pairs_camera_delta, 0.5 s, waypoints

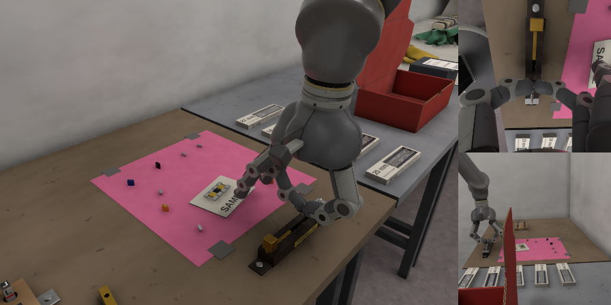R 111 85 537, -4 85 53, -72 -39 58, 0, tips 0 -13 157, 30 98 175, 0 8 160, -30 95 176. Base. Camera 379, 0 -87 -49

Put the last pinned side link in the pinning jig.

position x=+0 y=+7 z=+4 rotation rx=+0.0 ry=-0.1 rz=+0.1 thumb thumb_x=+0 thumb_y=+4 thumb_z=-2 index index_x=+0 index_y=+1 index_z=+0 middle middle_x=+0 middle_y=-7 middle_z=-4 ring ring_x=+0 ring_y=+0 ring_z=+0 | base forward=+0 left=+0 turn_left=+0.0
